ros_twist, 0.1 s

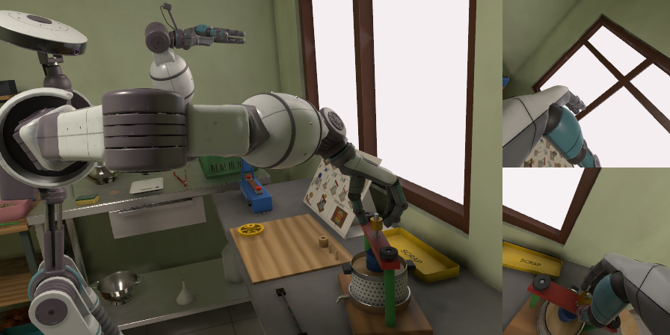R 685 -525 240, -1 1 -100, 87 -50 -1, 32, tips 21 32 153, 34 84 155, 9 84 154. L 609 94 721, 71 -69 -17, -69 -72 3, 119, tips 21 14 152, 30 -130 154, 6 -130 154. Base. Camera 109 -1245 631, 35 90 -26, 92 -38 -11

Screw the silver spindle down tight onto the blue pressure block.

right_twist: {linear: {x: -0.005, y: -0.001, z: -0.007}, angular: {x: 0.01, y: -0.04, z: 1.28}}
right_gripper: {position: 0.032}
right_thumb: {thumb_x: 0.000, thumb_y: 0.000, thumb_z: 0.000}
right_index: {index_x: 0.000, index_y: 0.000, index_z: 0.000}
right_middle: {middle_x: 0.000, middle_y: 0.000, middle_z: 0.000}
left_twist: {linear: {x: 0.000, y: 0.000, z: 0.000}, angular: {x: 0.00, y: 0.00, z: 0.00}}
left_gripper: {position: 0.119}
left_thumb: {thumb_x: 0.000, thumb_y: 0.000, thumb_z: 0.000}
left_index: {index_x: 0.000, index_y: 0.000, index_z: 0.000}
left_middle: {middle_x: 0.000, middle_y: 0.000, middle_z: 0.000}
cmd_vel: {linear: {x: 0.000, y: 0.000}, angular: {z: 0.00}}
